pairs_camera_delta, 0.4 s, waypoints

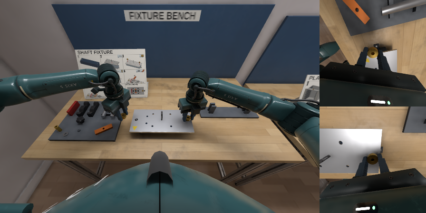R 138 56 545, 0 69 72, 97 -16 15, 29. L -172 41 521, 0 70 72, 45 -64 62, 29. Base. Head 0 46. Camera 493, 0 -70 -72

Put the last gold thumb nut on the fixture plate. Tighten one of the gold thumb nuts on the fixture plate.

R: position x=+0 y=+0 z=+0 rotation rx=+0.0 ry=+0.0 rz=+0.0 grip=-28 | L: position x=+58 y=-4 z=+10 rotation rx=+0.3 ry=-4.7 rz=-5.6 grip=-29 | base forward=+0 left=+0 turn_left=+0.0 | head pan=+0.1 tilt=-0.1
